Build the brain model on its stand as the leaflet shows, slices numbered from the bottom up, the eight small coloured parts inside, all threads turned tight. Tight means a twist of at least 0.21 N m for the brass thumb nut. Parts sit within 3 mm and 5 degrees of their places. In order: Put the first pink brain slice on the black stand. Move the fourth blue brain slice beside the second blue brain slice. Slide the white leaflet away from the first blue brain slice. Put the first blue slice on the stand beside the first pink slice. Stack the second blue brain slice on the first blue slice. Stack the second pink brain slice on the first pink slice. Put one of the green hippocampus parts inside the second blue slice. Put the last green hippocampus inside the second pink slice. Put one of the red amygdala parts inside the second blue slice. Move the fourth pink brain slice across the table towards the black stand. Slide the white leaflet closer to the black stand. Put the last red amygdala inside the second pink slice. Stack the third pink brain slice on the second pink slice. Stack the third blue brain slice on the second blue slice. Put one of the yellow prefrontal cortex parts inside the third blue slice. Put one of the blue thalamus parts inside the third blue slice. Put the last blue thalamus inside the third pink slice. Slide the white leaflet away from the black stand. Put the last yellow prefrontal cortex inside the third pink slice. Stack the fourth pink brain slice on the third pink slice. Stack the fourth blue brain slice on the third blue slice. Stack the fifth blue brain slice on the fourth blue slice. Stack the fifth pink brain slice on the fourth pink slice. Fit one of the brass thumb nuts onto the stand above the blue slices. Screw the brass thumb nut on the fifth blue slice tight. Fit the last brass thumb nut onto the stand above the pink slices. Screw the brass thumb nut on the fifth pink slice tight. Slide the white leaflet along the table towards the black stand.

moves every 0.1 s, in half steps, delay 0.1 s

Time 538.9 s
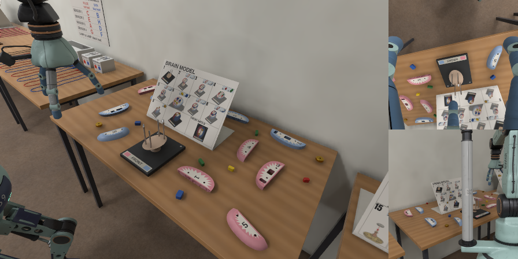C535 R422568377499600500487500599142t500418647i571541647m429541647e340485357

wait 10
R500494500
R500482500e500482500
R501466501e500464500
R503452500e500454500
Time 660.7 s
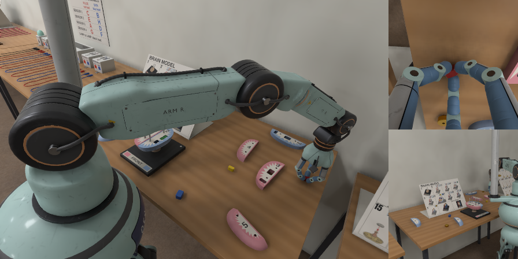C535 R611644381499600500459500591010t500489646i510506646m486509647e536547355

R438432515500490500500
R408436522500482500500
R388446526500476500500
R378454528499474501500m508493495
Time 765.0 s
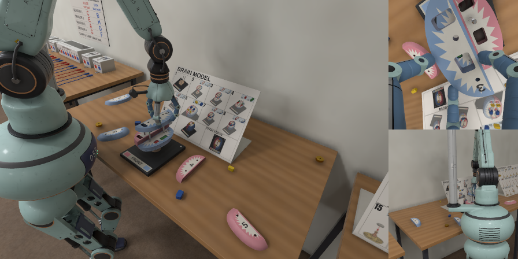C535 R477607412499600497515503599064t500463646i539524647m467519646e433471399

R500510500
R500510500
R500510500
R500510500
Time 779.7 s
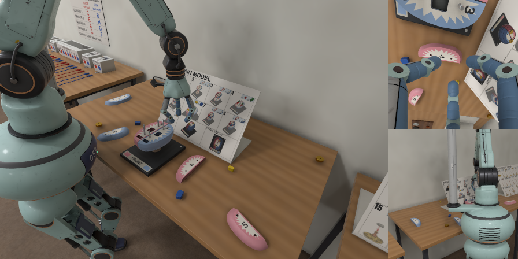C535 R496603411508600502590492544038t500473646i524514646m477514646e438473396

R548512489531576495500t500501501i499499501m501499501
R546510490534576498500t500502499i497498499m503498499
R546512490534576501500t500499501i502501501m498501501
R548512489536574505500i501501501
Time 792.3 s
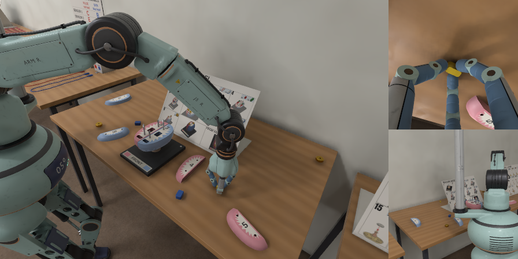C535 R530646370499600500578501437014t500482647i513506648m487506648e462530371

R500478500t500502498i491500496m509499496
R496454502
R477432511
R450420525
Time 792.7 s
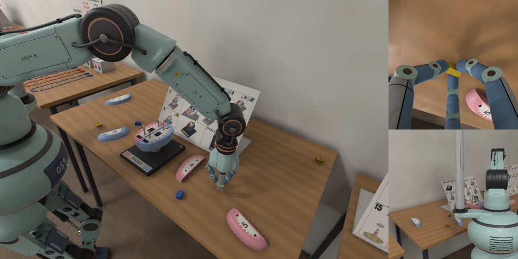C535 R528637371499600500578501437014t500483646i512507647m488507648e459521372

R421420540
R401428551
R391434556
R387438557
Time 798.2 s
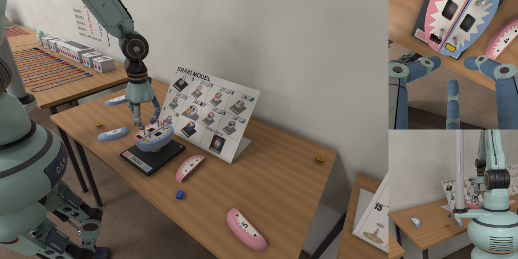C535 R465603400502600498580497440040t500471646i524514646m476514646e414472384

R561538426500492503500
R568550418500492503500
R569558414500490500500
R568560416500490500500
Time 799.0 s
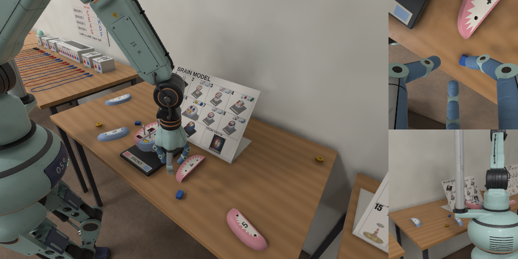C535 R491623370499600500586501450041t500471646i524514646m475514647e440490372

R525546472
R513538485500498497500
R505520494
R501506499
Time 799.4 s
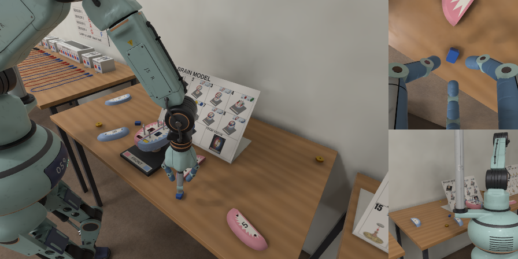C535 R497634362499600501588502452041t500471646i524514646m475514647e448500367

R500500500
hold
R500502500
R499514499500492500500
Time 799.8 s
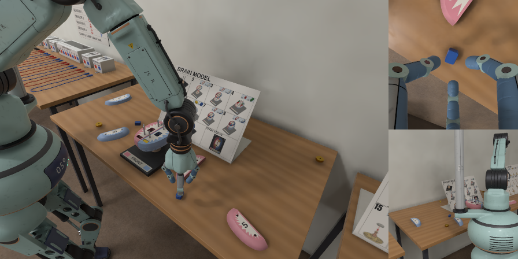C535 R497634362499600501588501452041t500471646i524514646m475514647e448500367

R499526499500484500500
R499538499500484500500
R501542499500486500500
R500538500
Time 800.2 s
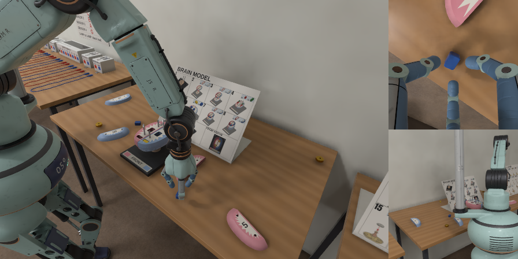C535 R497641362499600501592501460041t500471646i524514646m475514647e450504367

R500528500
R500516500
hold
hold
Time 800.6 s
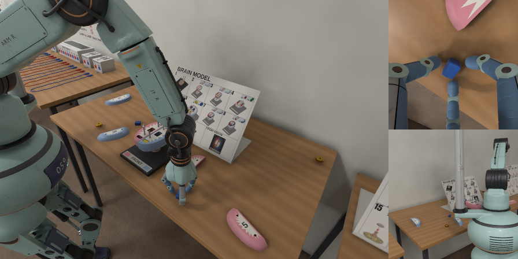C535 R497646362499600501593501462041t500471646i524514646m475514647e453508367

Rt500504500i497498500m504498500
hold
Rt500504500m504498500
Rt500504500i497498500m504498500
Rt500504500i497498500m504498500
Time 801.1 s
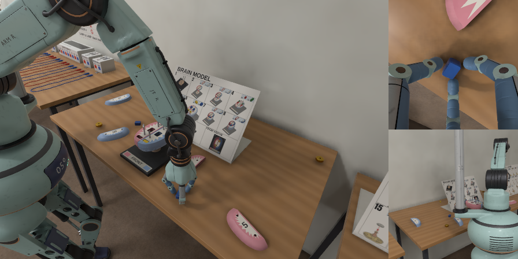C535 R497646362499600501593501462032t500476646i521512646m480512647e453508367

Rt500504500i497498500m504497500
Rt500504500i497498500m504497500
Rt500504500i497498500m504497500
Rt500499500i496498500m501500500
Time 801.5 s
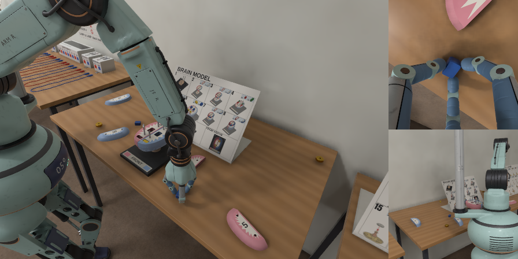C535 R497646362499600501593501462024t500480647i519511646m483510647e453508367

Rt500502499i498499499m503498498
Rt500505498i494497497m508496496
Rt500509497i492495496m510494495
R500496500t500506497i494496497m507495496
R500480500m507495497
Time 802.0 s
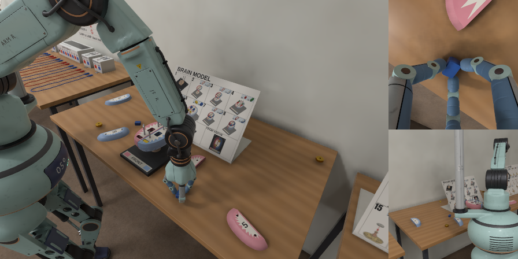C535 R497646362499600501593501462022t500480646i517510646m484509646e453508367

R500460503
R504440517t500506498m506495497
R506428535500502500500
R502424564499508501500
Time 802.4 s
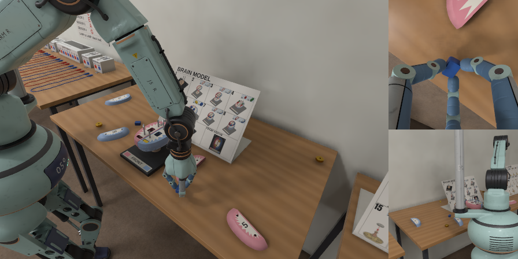C535 R497636364499600501593501462022t500480646i517510646m484509646e447500369

R494426588499512501500
R480432597500514500500t500507497i492496496m508494496
R466434595500516500500t500508497i491495496m509494495
R454438593501518501500m510493495
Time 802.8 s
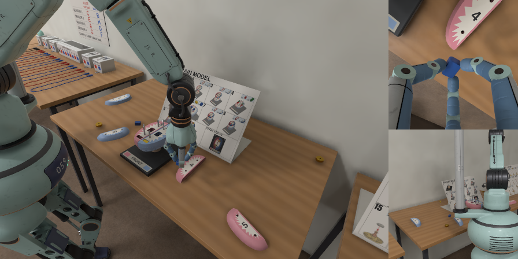C535 R494620383500600499589500454022t500480646i517510646m484509646e438489380

R444442590501518501500
R440446586501518501500
R438452581501516501500t500509496m509493495
R444464571501514501500
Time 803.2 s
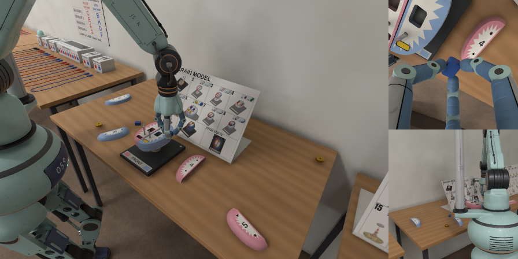C535 R484609399500600499583500444022t500480646i517510646m485509646e428481386

R454476561501512501500
R468496544
R482512529501504501500
R494512513
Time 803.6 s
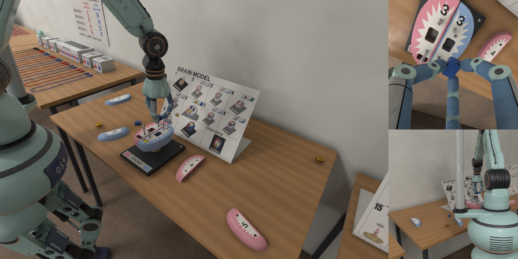C535 R473604413500600500578500437022t500480646i517510646m485509646e420477391

hold
R500500500
hold
R500502500
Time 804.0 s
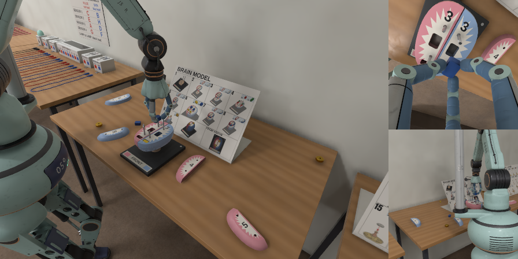C535 R473605414499600500577501436022t500480646i517510646m485509646e421477391

R501516499500496500500i492494496
R501532499499494501500
R501546499
R500554500
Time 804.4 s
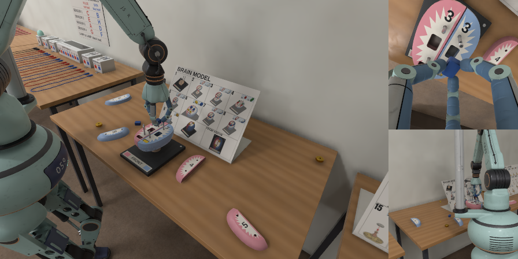C535 R473611414498600499579501438022t500480646i517510646m485509646e425480393

R500550500
R500540500501500499500
R500524500
R499514499
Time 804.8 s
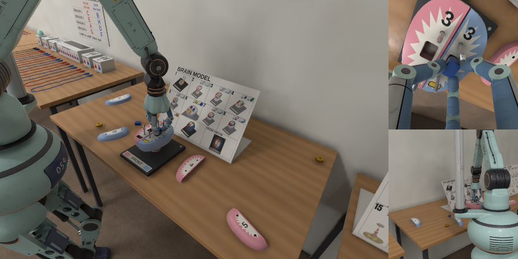C535 R473620414499600500579501438022t500480646i517510646m485509646e430485395

R499508499
R500508500
hold
hold
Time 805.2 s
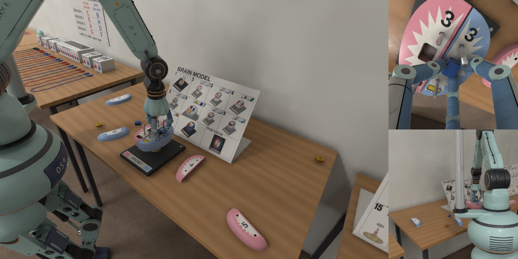C535 R473622414499600500579501438022t500480646i517510646m485509646e431485395

hold
Rt500504498i496497498m504496498
Rt500499500i499500500m501500500
Rt500498500i502501500m498501500
R500498500t500497500i503502500m497502500
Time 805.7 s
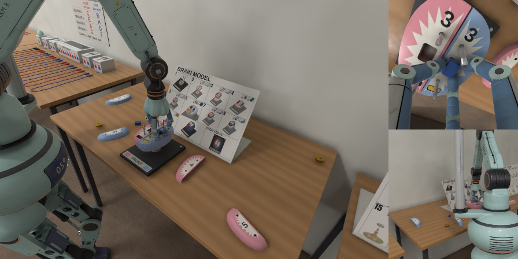C535 R473622414499600500579501438024t500479646i518510646m484509647e431485395

R500484500
R499468499
R499450499t500499500m497502500
R500438500
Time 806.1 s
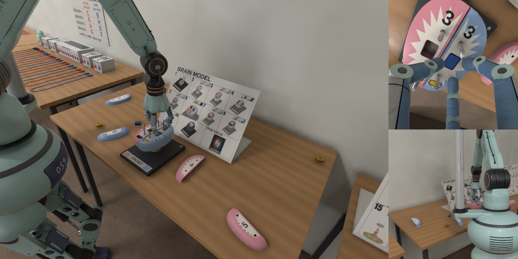C535 R473617414499600500579501438029t500477646i520511646m481511646e429483394

R501438501t500499500i501501501
R500450500
R500470500
hold
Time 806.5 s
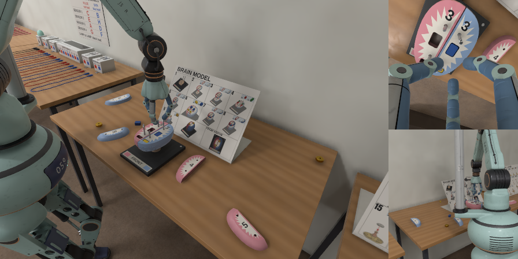C535 R473605414499600500579501438032t500476646i521512647m479512646e421477391

hold
hold
R492490515t500495500i504502500m496502500
R481480534500498500500
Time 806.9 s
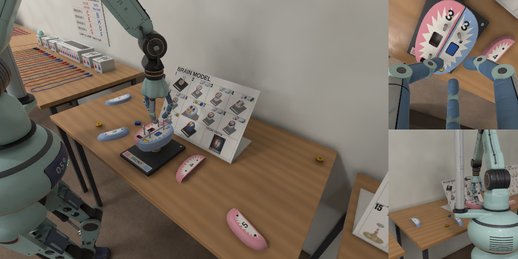C535 R472604415499600500579501438034t500475646i522513647m478512646e420476391

R462490560500494500500
R448508585500490500500t500499500
R439526601500488500500
R434536610500488500500
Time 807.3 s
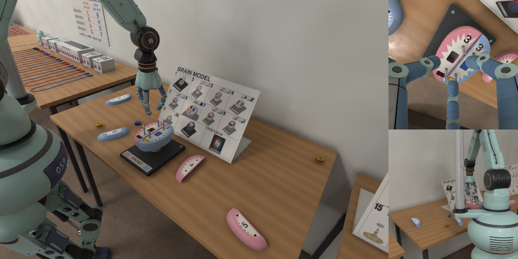C535 R464604429499600499582500443041t500471646i525514647m475514646e417476396

R432544609501488501500
R432550609501488501500
R436560604501488501500
R443568594503490500500
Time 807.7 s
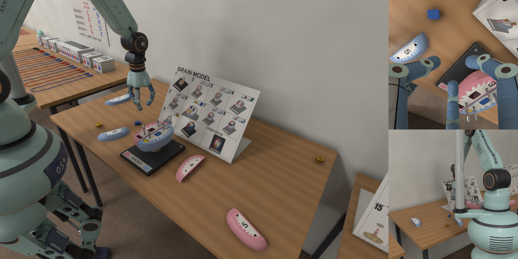C535 R448615454499600498587500451042t500471646i525514647m475514646e416483414

R456576573503492500500
R469576550
R483566528501498501500
R492550512
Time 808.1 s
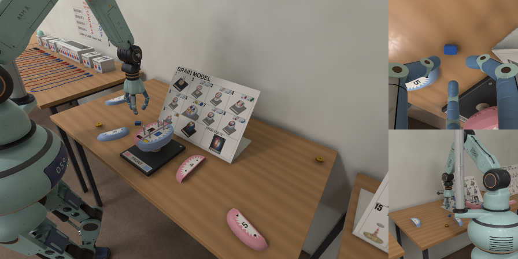C535 R440631466499600498589500455042t500471646i525514647m475514646e418494428

R499526504
R500508500
hold
hold
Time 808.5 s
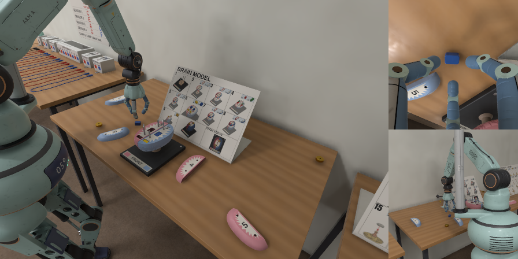C535 R440634467499600499589500455042t500471646i525514647m475514646e419496429

R497526497500504500500
R497550495500508500500
R497556495
R499544499
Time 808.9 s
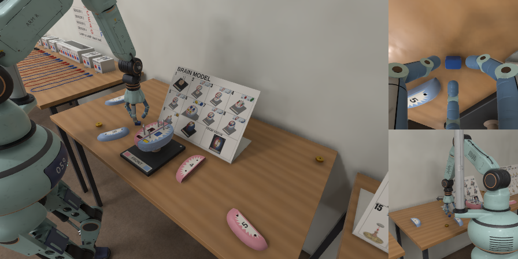C535 R439642466499600499587500452042t500471646i525514647m475514646e421502433

R499524499
R500508500
hold
hold
Rt500504500i495497500m504498500
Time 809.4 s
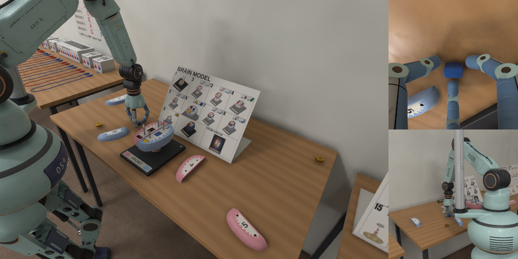C535 R439646466499600499588500452042t500471646i525514647m475514646e422504434

hold
Rt500504500m504498500
Rt500504500i495497500m504498500
Rt500504500i495497500m504498500
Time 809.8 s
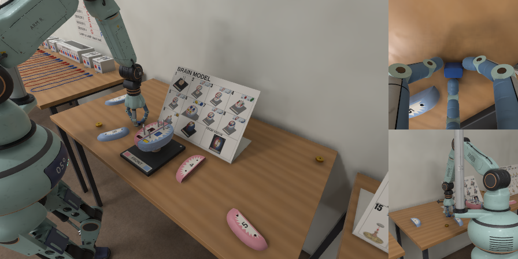C535 R439646466499600499588500452032t500475646i521512647m479512646e422504434

Rt500504500i495497500m504498500
Rt500504500i495497500m504498500
Rt500505500i495497500m504498500
Rt500502499i496498498m503498498
Rt500505497i492496495m507496496
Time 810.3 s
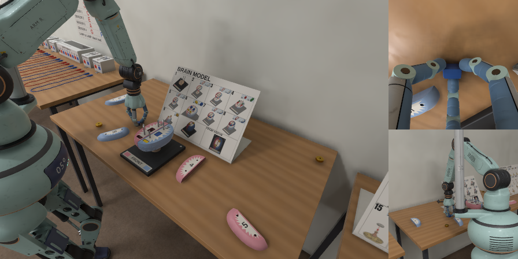C535 R439646466499600499588500452024t500479647i516509648m482510647e422504434

Rt500508496i488493493m511493494
Ri489494494
R500496500m511494495
R500480500
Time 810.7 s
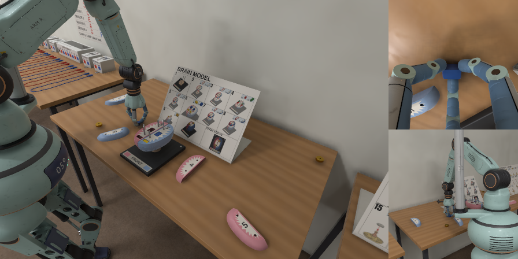C535 R439646466499600499588500452021t500480646i515508646m483510646e422504434

R500458497
R498436482500496500500
R495424461500488500500
R499424438500476500500
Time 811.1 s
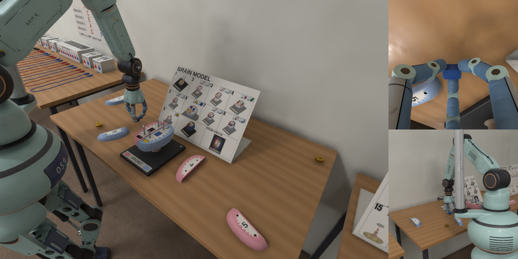C535 R439637464499600499588500453021t500480646i515508646m483510646e420497430

R510428423500466500500
R525432418500458500500
R537436420499454501500
R548440422499452501500t500505498i491500497
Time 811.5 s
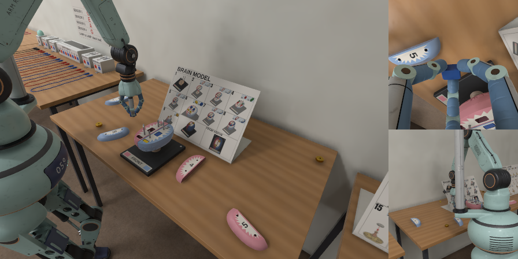C535 R441621449500600500597500475019t500482645i514505645m482510646e416483414

R557444427497452500500i491503497
R561448431497454500500
R562454437497456500500m512492494
R558464444499462499500i496498499m510492495
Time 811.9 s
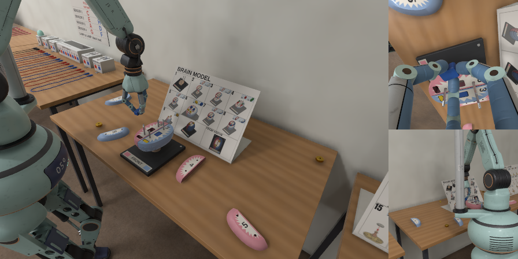C535 R454608432499600500599501514016t500483645i510508644m484510646e414475398

R550476450500470500500
R533496463500480500500i497497499m509492495
R520510475499488499500
R511512488497494500500
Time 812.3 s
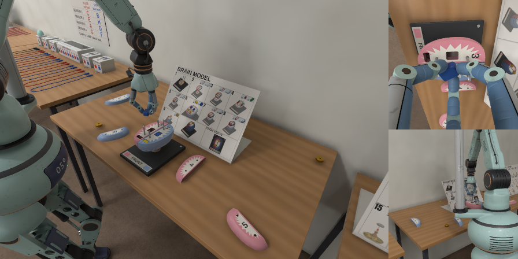C535 R463604422499600501594501534016t500482646i510508645m485509646e416475394

hold
R500500500
hold
R500500500499502499500t499507497i497497498m508492495
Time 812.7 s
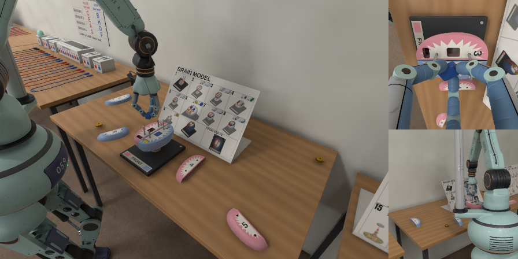C535 R464605421498600500594502535016t500482646i510507645m485509646e417475394

R501506501499514499500
R503510503500530500500
R506510505500544500500i498498499m508491495
R506510505500552500500
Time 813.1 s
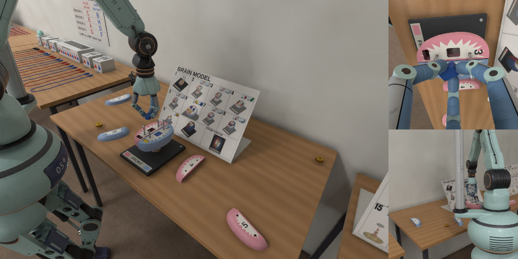C535 R464606421499600499597501525016t500482646i510507645m485509646e418476395

R506514505499554499500
R507520504499548499500
R503536503500528500500
R500550500500510500500t499507496i499498499m508491494
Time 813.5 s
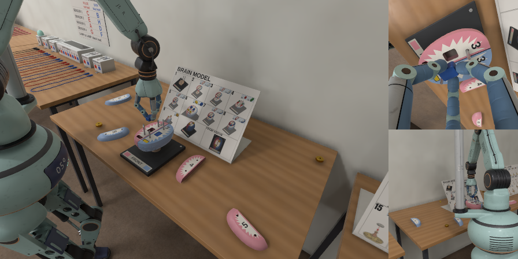C535 R466609423499600498599501487016t500482646i510507645m485509646e420478396

R500548500
R500538500
R500526500t499508497i499502500
R501516499
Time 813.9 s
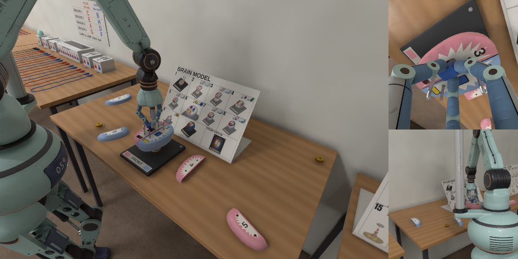C535 R466619423499600498598501482016t500481645i512504645m486508645e426483399

R501508499
R501506499
hold
R501504499i497503500m506491496
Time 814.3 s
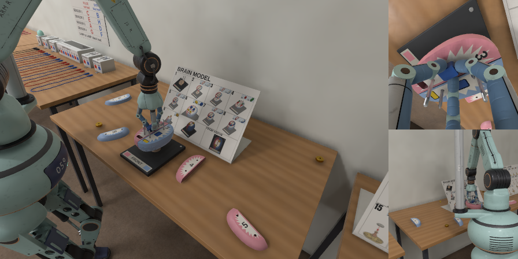C535 R466621423499600498598501483016t500481646i513504645m486508645e427484400

hold
hold
R501484499
R501462499
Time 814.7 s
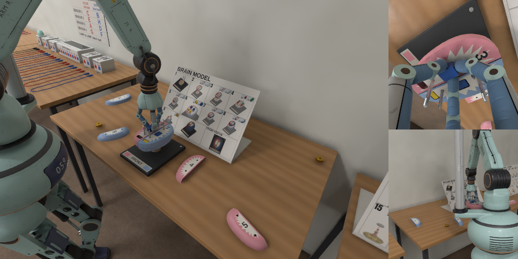C535 R466621423499600498598501483017t500481645i513505645m486509645e427484400

R501442499t499508496i496503499m507490494
R501434499
R500444500i498500499m506490495
R499460501t499506498i500499500m505492497
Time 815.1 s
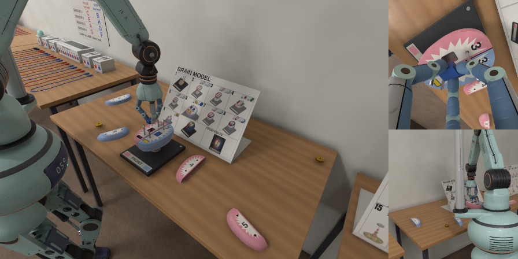C535 R466609422499600499598501482016t500481645i511507645m485509645e419477396

R500480500i501500500m504493497
Rt500505498
hold
Rt500502499i499499499m502497499
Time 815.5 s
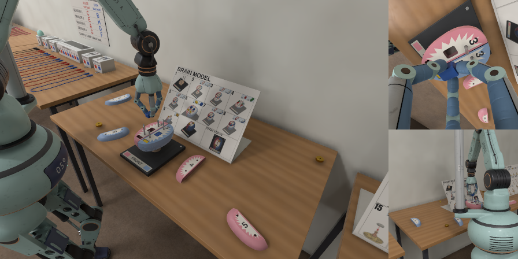C535 R466605422499600498598501483017t500481646i512507645m485509645e418476395

R501504501
R501516501500498503500
R501532501500496503500t500503499
R501546501
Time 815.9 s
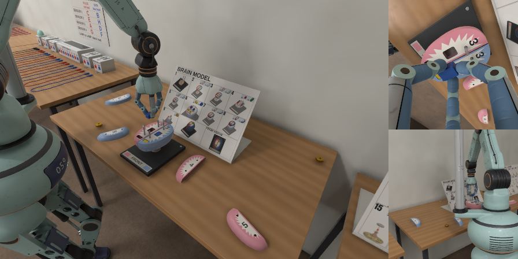C535 R466608423498600498599502483018t500480646i511507645m484509646e420478396

R500554500500498500500
R500550500
R500540500
R500526500i500504501
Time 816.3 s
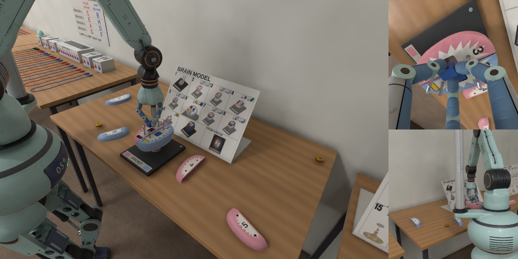C535 R466617423497600498599502485017t500480646i511504644m484509646e426482399

R501516499t500504498i498503500m504495498
R501508499t500505498i496502499m505495497
R501506499t500506498i494502499m506494497
Rt500506498i493501498m507493496
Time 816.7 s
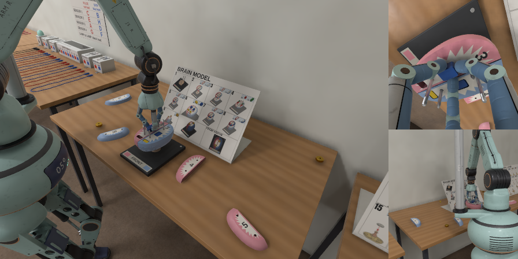C535 R466621423498600498599502485017t500481645i512504644m484509646e428485400

Rt500507497i492501497
hold
Ri492502497
R501500499m508492496
